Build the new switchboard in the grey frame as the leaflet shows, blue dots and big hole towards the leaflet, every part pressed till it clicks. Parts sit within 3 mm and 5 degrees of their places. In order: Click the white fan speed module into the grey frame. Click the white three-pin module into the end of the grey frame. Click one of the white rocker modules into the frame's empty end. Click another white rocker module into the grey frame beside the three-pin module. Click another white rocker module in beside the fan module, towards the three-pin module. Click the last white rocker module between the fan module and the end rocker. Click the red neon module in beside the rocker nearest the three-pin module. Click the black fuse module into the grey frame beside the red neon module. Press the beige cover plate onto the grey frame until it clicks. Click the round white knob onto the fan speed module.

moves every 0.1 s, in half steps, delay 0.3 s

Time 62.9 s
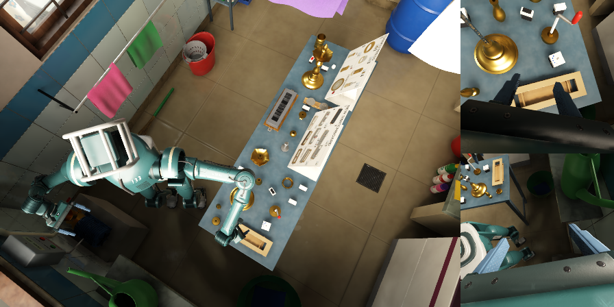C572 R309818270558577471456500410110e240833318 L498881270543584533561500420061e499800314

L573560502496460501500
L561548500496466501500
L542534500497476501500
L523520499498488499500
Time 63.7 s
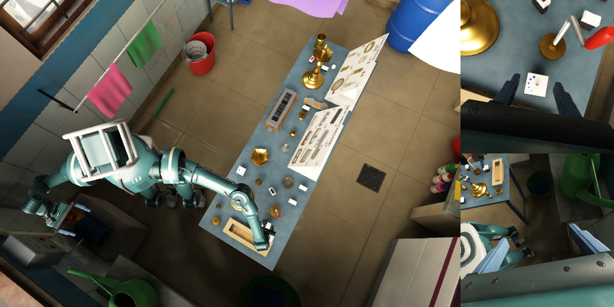C572 R309818269558577472456500410110e240833318 L527905271517587547594500465061e493809298

L501536503
L501536503
L500524500
L500510500
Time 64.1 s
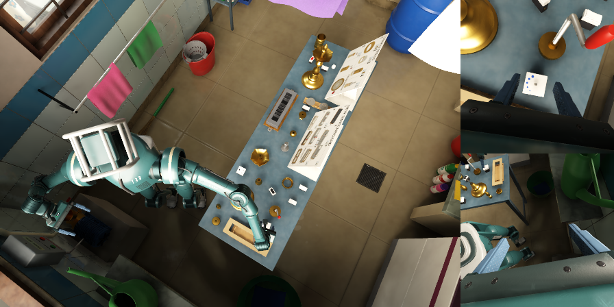C572 R309818270558577471456500410110e240833318 L527908272517587547594500466061e492812296

L500502500
L500500500
L500500500500500500479
L500500500
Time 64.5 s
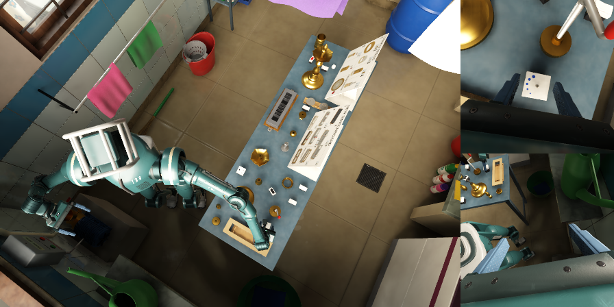C572 R309818270558577472456500410110e240833318 L527912272517587547594500466061e490814295

hold
hold
hold
hold
L500484500500500500494
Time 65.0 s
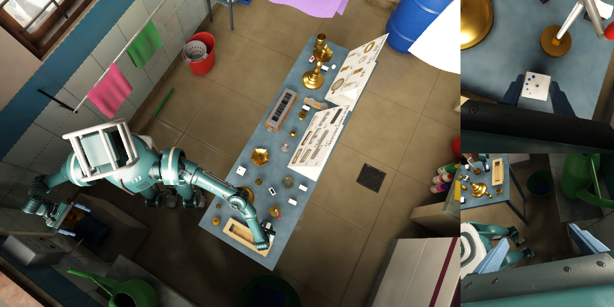C572 R309818270558577472456500410110e240833318 L527912272517587547594500466044e490814295

L500456500
L499454502
L499476502
hold
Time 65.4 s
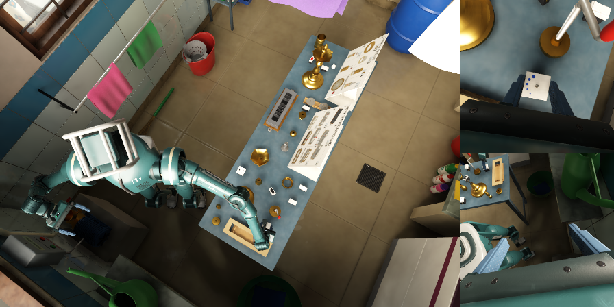C572 R309818269558577472456500410110e240833318 L527910272517587546594500466044e491813296

hold
L500500500
hold
hold
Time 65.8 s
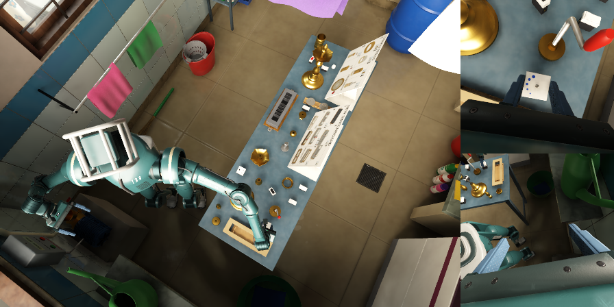C572 R309818270558577472456500410110e240833318 L527905272517587547594500466044e493809299

L476494495500516500500
L450488491500534500500
L432484489500546500500e516486536
L422482488500550500500
L420480488500554500500
L419480485502554501500
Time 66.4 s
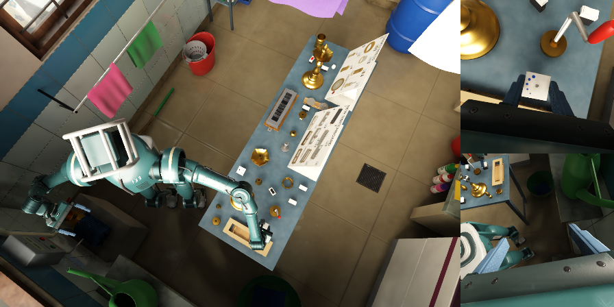C572 R309818270558577472456500410110e240833318 L520903270525587543586500450044e496806304

L417480485502554501500
L417482485500554500500
L417482485499554502500
L417482485500554500500
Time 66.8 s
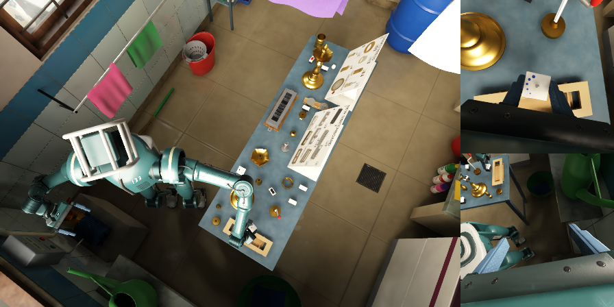C572 R309818270558577472456500410110e240833318 L502899267541587529559500419044e497805308

L417482483500554500500
L417482483502554501500e490494470
L413480484502556501500e488494465
L415480484500554500500
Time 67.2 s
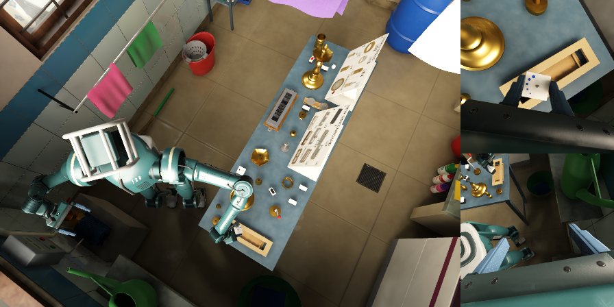C572 R309818270558577472456500410110e240833318 L486895264549587512525499403044e497805307

L415482484500552500500
L413482484500554500500
L412482485500554500500
L412482485500554500500e473498452
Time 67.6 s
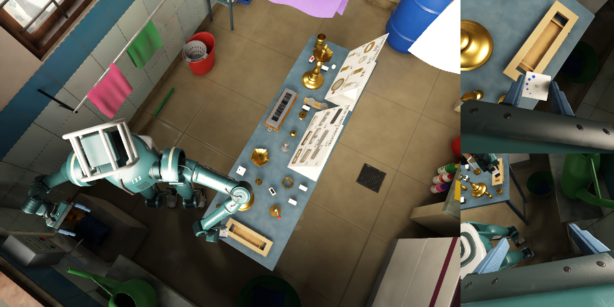C572 R309818270558577472456500410110e240833318 L465890259549586489478500402044e493805297

L410482485499554502500e469494451
L410480485499554502500
L410480487500554500500
L408480486500556500500
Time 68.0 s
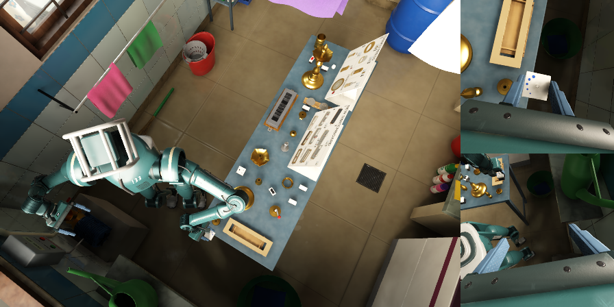C572 R309818270558577472456500410110e240833318 L447887256542586472444500417044e489805289

L410482487500554500500e464490455
L409482489500554500500e458484453
L409480489500554500500e461482458
L409480489499554502500e459480464
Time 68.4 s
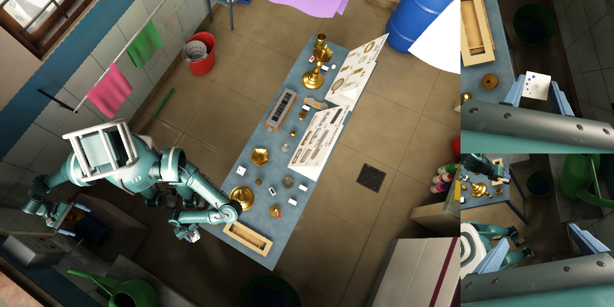C572 R309818269558577472456500410110e240833318 L425882252524586456412500452044e479804276

L425484491499544502500e467484473
L445490494500532500500
L472494496500518500500
hold
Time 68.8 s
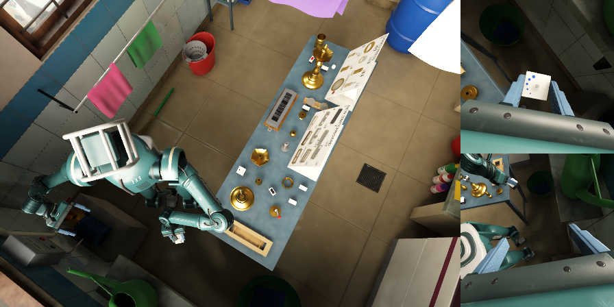C572 R309818269558577472456500410110e239833318 L407878250507586450401500486044e472801269

hold
hold
hold
L499500502
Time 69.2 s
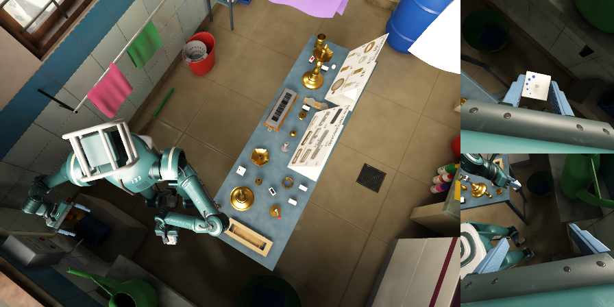C572 R309818269558577472456500410110e240833318 L399876249499586449400500502044e468799267

B497502503
B491506507
B484511512
B478515516
B472519521
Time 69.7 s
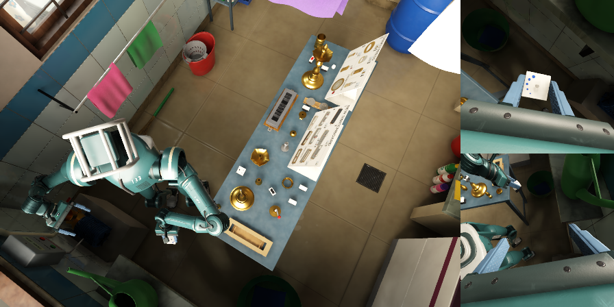C572 R309819270558577472456500410110e240833318 L400876249499586450400500502044e469799267

B467522525
B462524528
B458527532
B454530535
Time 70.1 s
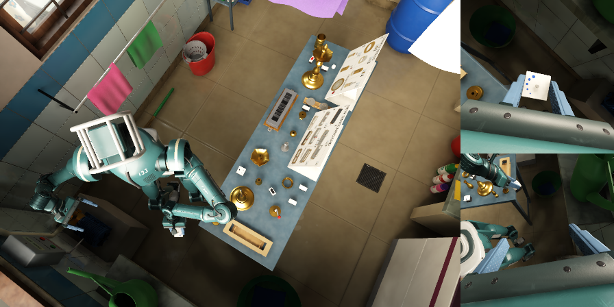C572 R319819276559577475461500408110e248833321 L411876260502586450400500497044e479799282

B451532537
B448533539
B446534540
B445535541
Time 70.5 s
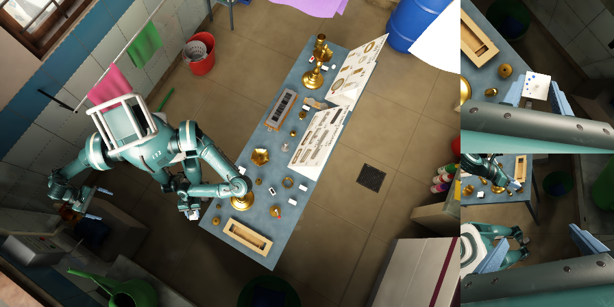C572 R338818290561577480470500405110e262833328 L430876284507586450401500487044e496799311

B446535541
B446535542
L500500500 B447533540
B449532538
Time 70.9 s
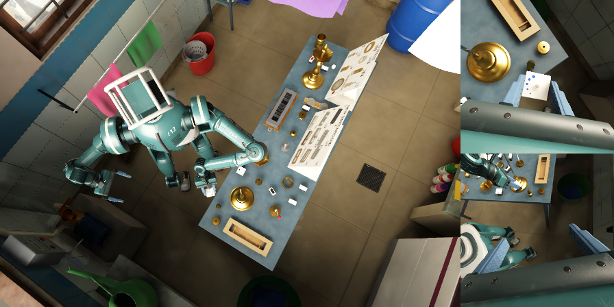C572 R362818314563577489483500401110e284833342 L455876321514586451404500473044e518799362

B452531536
B455529534
B461526530
B465523527
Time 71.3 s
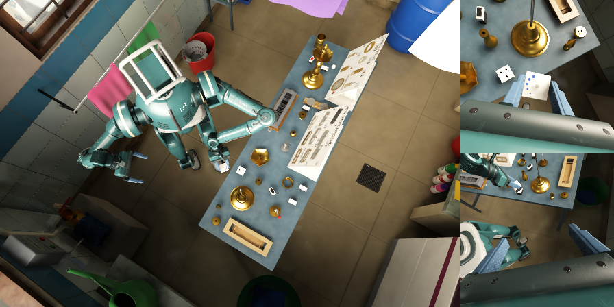C572 R378818335564577496494500400110e296833352 L470876351519586453407500463044e526799394

B470520523
B475516518
B481512514
B488509510
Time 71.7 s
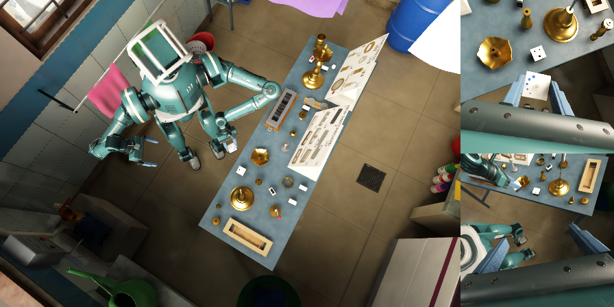C572 R391818354564577502504500400110e307833364 L481876379523586455411500454044e533799427

B494505505
hold
B500502501
B500505504
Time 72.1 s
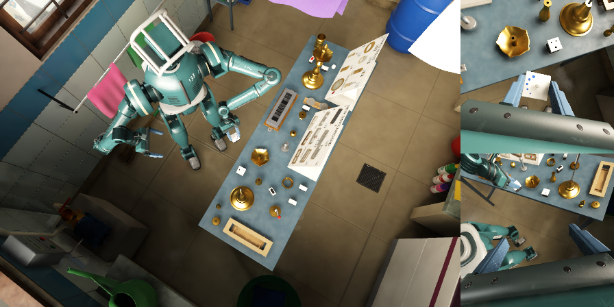C572 R396818364564577505508500400110e312833370 L485876393525586456413500450044e535799444

B499509506
B499512507
B499514509
B498516510
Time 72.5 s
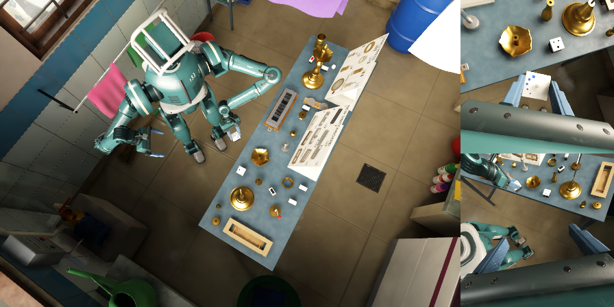C572 R398818365564576506509500400110e314833370 L486876394526586457414500450044e536799445

B498519512
B498522513
B498524515
B497526516
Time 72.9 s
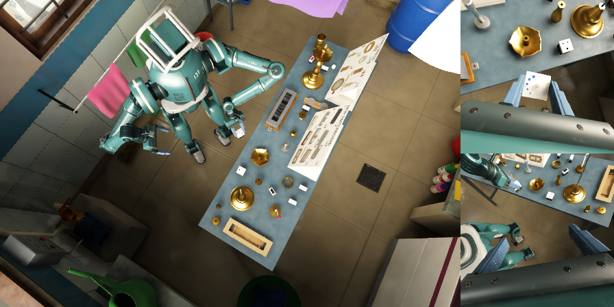C572 R405818368564577508512500401110e321833371 L492876400527586457415500447044e541799452

B497527518
B497529519
B497531520
B497533521
